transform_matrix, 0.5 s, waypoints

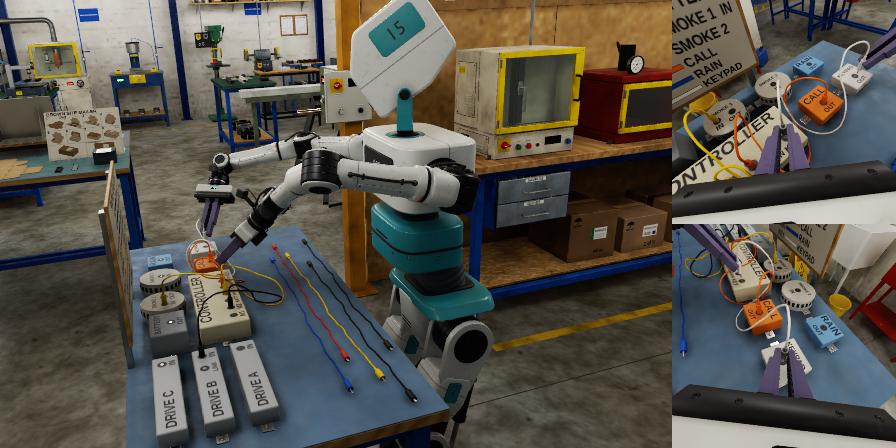R 575 -456 82, 36 61 -71, 86 -51 0, 12. L 557 -163 97, 60 -39 -71, -54 -84 0, 12. Base. Camera 659 1348 720, -26 -90 -34, -95 29 -4
right matrix: 0.359 0.861 0.360 0.575 0.609 -0.509 0.609 -0.456 0.707 0.001 -0.707 0.082; gripper: 0.012
left matrix: 0.593 -0.542 0.595 0.557 -0.382 -0.840 -0.385 -0.163 0.709 0.001 -0.705 0.097; gripper: 0.012
base: 0.000 0.000 0.000

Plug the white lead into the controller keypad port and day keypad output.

right matrix: 0.359 0.861 0.360 0.576 0.609 -0.508 0.609 -0.458 0.707 0.000 -0.707 0.065; gripper: 0.000
left matrix: 0.593 -0.542 0.596 0.557 -0.382 -0.840 -0.385 -0.163 0.709 0.000 -0.705 0.079; gripper: 0.000
